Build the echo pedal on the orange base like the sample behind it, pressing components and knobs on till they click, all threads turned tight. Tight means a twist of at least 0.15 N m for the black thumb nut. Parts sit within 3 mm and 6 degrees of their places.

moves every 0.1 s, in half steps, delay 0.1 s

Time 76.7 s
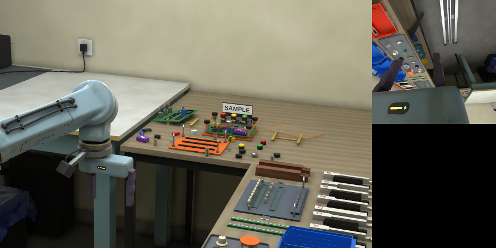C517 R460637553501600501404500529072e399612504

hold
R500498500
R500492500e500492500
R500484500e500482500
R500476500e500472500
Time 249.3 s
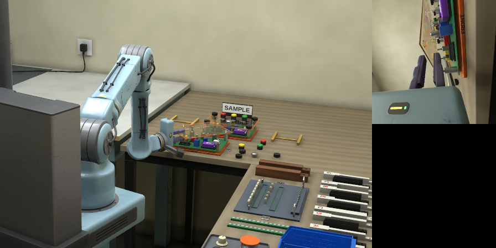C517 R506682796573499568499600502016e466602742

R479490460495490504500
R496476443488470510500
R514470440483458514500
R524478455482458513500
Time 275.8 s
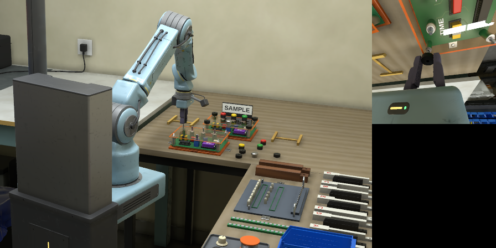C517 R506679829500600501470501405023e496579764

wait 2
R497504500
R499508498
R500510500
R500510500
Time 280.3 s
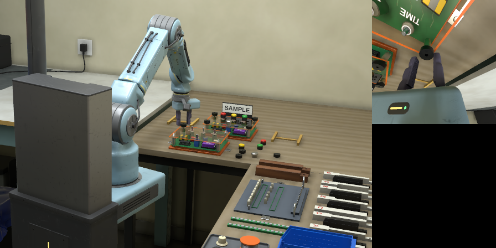C517 R503683835499600500411500455032e487583771

R543500489
R535500467
R519500452
R494498460
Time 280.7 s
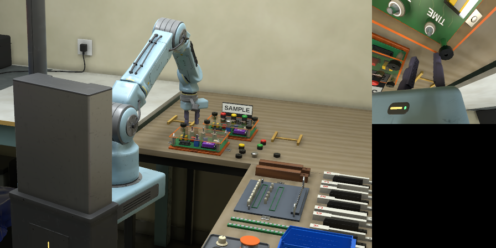C517 R511683835500600501410500456032e492584770

R471500470
R461500489
R458500510
R464500531
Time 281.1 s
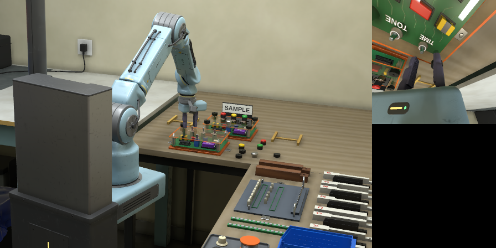C517 R508683828501600501410501456032e490579767

R481500551
R507502542
R530500535
R546500513
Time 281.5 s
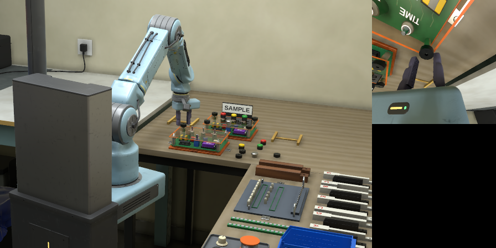C517 R503683836500600501411500455032e487583771

R543500489
R535500467
R516500452
R493498458
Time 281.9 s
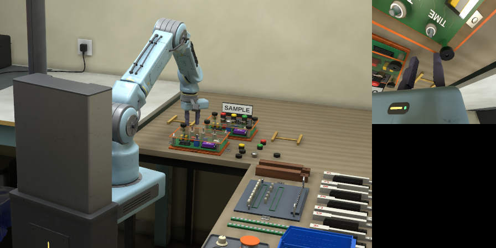C517 R512683835500600501410500456032e492584770

R472498468
R460498487
R458500510
R466502522
